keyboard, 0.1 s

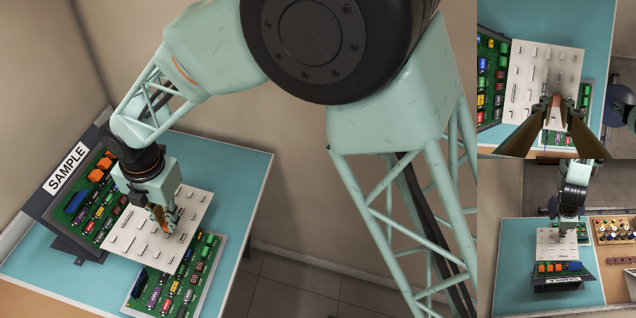R -193 791 442, 3 100 1, 94 -2 -34, 19. Camera 907, -1 77 64, 100 1 0

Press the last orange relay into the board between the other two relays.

> d4 r2 w3 x9
